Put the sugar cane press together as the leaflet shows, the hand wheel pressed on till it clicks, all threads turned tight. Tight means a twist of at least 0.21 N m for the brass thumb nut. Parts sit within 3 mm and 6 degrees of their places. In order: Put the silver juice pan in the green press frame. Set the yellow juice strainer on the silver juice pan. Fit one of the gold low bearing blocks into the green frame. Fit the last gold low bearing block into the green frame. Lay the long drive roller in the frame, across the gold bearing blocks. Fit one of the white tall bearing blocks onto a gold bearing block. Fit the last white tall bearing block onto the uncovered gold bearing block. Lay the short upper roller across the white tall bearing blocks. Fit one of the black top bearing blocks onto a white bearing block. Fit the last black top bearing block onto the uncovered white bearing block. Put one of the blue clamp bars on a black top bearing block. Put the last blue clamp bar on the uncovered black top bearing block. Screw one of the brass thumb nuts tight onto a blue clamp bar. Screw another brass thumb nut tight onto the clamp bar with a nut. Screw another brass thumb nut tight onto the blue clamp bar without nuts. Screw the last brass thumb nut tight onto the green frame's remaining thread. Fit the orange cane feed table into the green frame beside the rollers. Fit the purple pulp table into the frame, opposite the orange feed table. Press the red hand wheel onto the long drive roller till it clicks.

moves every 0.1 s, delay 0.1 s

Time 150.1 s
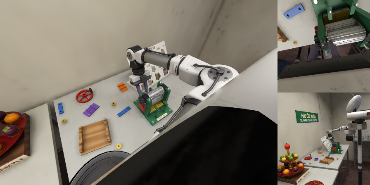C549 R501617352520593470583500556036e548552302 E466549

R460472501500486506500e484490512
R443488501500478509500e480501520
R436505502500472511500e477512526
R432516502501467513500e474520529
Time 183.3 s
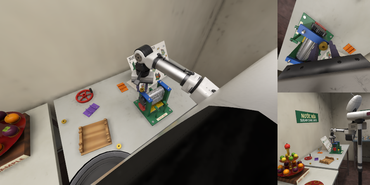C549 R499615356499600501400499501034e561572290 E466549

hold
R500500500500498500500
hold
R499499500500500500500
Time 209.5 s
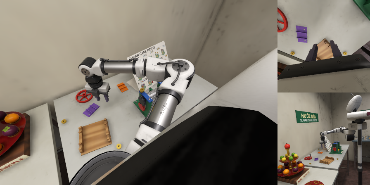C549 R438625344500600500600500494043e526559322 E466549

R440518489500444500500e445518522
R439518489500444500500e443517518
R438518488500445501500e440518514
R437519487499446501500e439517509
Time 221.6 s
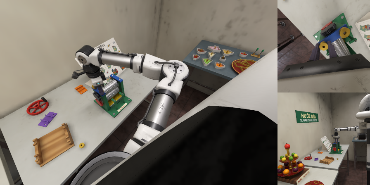C549 R439615353499600501463499593026e525561323 E466549

R499501500500562500500e499488498
R499501500500562500500
R499501500500562500500e499486497
R499501500500562500500
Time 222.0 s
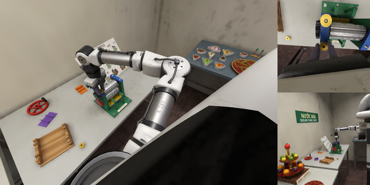C549 R439615353499600501547500588026e525556322 E466549

R499501500500562500500e498485497
R499501500500563500500
R499501500500563500500e496485497
R499500500500562500500
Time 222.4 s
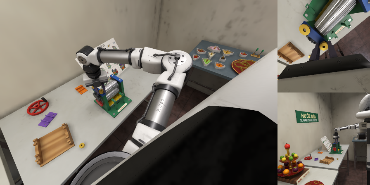C549 R439615353499600501598501520026e524551321 E466549

R499500500500562500500e498498500
R499500500500562500500
R499500500500562500500
R498500500500562500500e500502501
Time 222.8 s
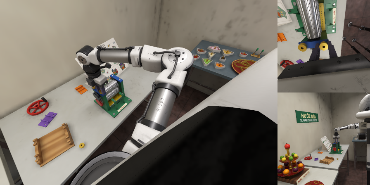C549 R439615353499600501578501438026e524548320 E466549

R498500500500558500500
R498500500500538501500
hold
R498500501500503500500
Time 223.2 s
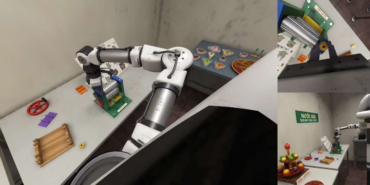C549 R439615353499600501524501403026e524548320 E466549

hold
hold
R498500501500499501510
R498500501500499501508
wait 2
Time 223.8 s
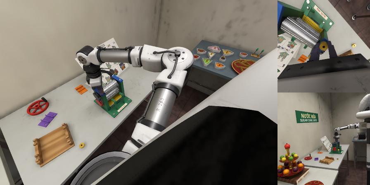C549 R439615353499600501523501403026e524548320 E466549

hold
R500500500
R501500499500496500500
R500500499500476500500
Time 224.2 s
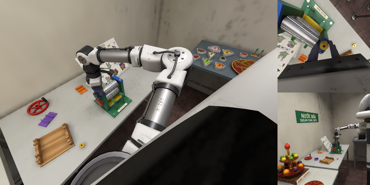C549 R439615353499600501524501403034e523548320 E466549

R500500500500453500500e501511503
R500500500500441500500
R500500500500438500500e501512503
R500501500500438500500
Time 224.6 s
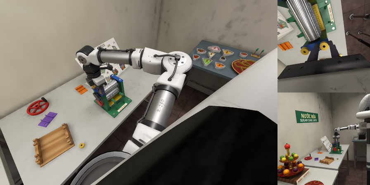C549 R439615353499600501577501436034e524552321 E466549

R500500500500438500500e501513503
R500500500501438500500
R500500500501438500500e500510502
R500500500500438500500
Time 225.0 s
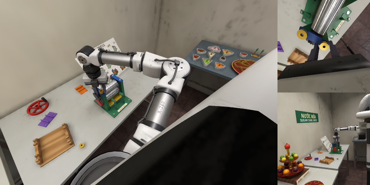C549 R439615353498600501598501518034e525558322 E466549

R500500500500438499500e500509502
R499500500500438500500
R499500500500437500500e499508502
R500501500500438500500
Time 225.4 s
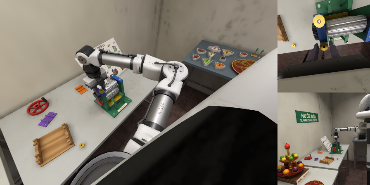C549 R439615353499600501550500587034e525562323 E466549

R500500500500438500500e500507501
R500500499500438500500
R500500500501438500500e500508501
R500501500501438500500
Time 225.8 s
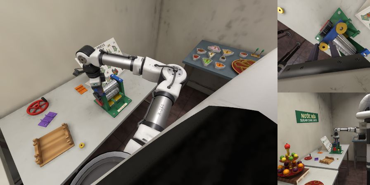C549 R439615353499600500465499594034e525565324 E466549

R500500500500438500500e499505501
R500500500500438500500
R500500500500438500500e499505501
R500500500500438500500
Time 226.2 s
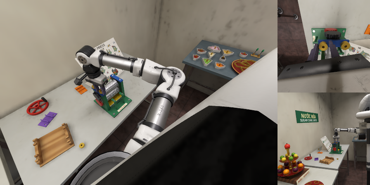C549 R439615353499600501406498534034e525569324 E466549

R500500500500438500500e498503501
R500500500500438500500
R500500500500441500466
R500500500500462500500e501504500
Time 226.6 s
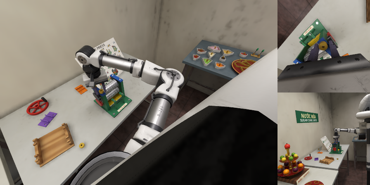C549 R439615353499600500413499450034e524571324 E466549

R500500500500484500500
R500500500
hold
hold
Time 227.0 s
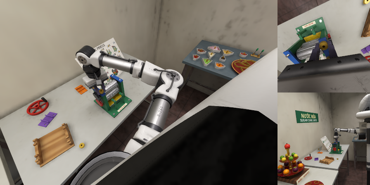C549 R439615353499600501428500431026e524572325 E466549

R499500499500504500500
R499500499500525501500
R499500499500547501500e501495499
R499500499500560500500
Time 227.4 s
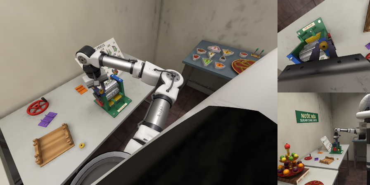C549 R439615353499600501415500448026e524572324 E466549

R499500499500562500500e501492499
R499500499500563500500
R499500499500563500500e501492499
R498500499500563500500
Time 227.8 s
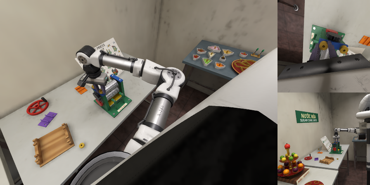C549 R439615353499600501405499531026e525569324 E466549

R498500499500563500500e501493499
R498500499500563500500
R498500499500563500500e500491499
R498500499500563500500
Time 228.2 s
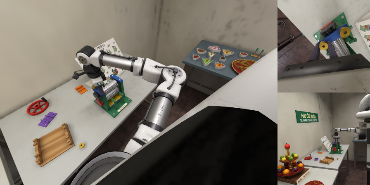C549 R439615353499600501462499593026e525567324 E466549

R497500500500563500500e499489499
R497500500500563500500
R497500500500563500500e499489499
R498500500500563500500
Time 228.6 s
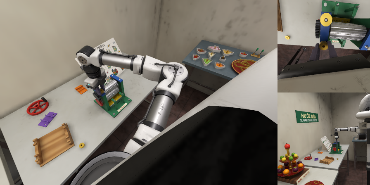C549 R439615353499600501547500589026e525563323 E466549

R498500501500563500500e499487498
R498500501500564500500
R498500501500564500500e498487498
R498500501500563500500
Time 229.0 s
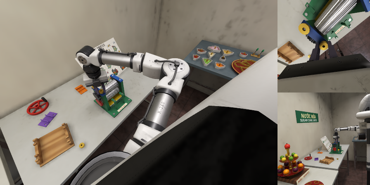C549 R439615353499600500598501521026e525559323 E466549

R498500501500563500500e498486498
R499500501500563500500
R499500501500563500500e497484497
R499500501500563500500
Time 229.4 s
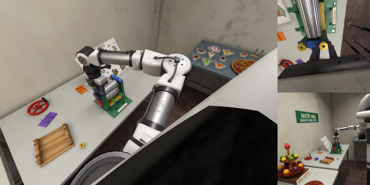C549 R439616353499600500579501439026e525554322 E466549

R500500501500559500500e498485496
R500500501500539500500
hold
hold
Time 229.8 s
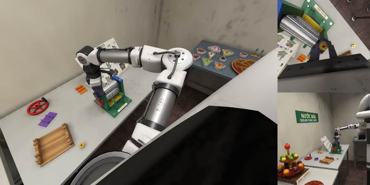C549 R439616353499600501524501403026e524549320 E466549

R500500501500500500500
R500500501500500500510
R500500501500500500508
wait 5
R500500500
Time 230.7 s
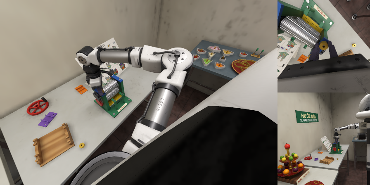C549 R439616353499600501523501403034e524549320 E466549

R500500499500496500500
R500500499500475500500
R500500500500453500500e502512503
R500500500500441500500
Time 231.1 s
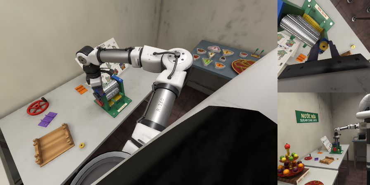C549 R439615353499600501535501406034e524550321 E466549

R500500500500439500500e501512503
R500500500500438500500
R500500500501438500500e501510502
R500500500500438500500
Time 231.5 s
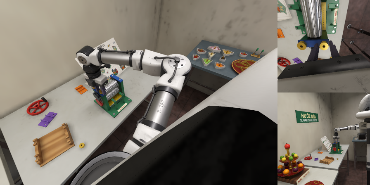C549 R439615353499600500593501464034e525555322 E466549

R500500500500437500500e501511502
R499500500500437500500
R500501500500438500500e500510502
R499500500500438500500
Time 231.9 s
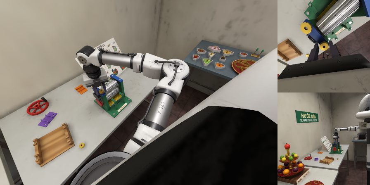C549 R439615353499600501587501549034e525560323 E466549

R500500500500438500500e501508501
R500500500500438500500
R500500500501438500500e500507501
R500500500501438500500
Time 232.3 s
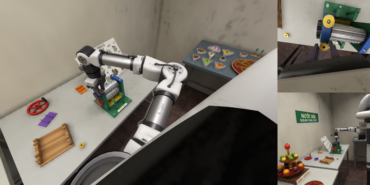C549 R439615353499600500519500598034e525564323 E466549

R500500500500438500500e499505501
R500501500500438500500
R500500500500438500500
R500500499500438500500e499506501
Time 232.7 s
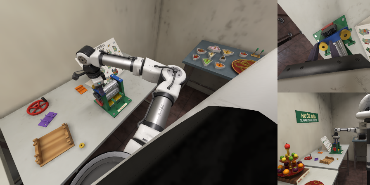C549 R439615353499600501437499578034e525567324 E466549

R500500500500438500500
R500500500501438500500e498503501
R500500500500438500500
R500500500500438500500e498503501
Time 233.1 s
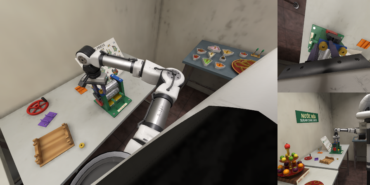C549 R439615353499600501400499502034e525570324 E466549

R500500500500442500466
R500500500500462500500
R500500500500484500500
hold
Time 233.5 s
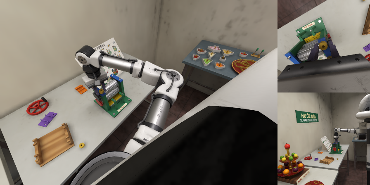C549 R439615353499600501426500433034e524572325 E466549

hold
hold
R499500499500504501500
R499500499500524501500e502497499
R499500499500547500500
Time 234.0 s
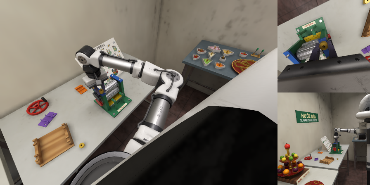C549 R439615353499600501427500432026e524572325 E466549

R499500499500560500500e502495499
R499500499500563500500
R499500499500563500500e501492499
R498500499500563500500
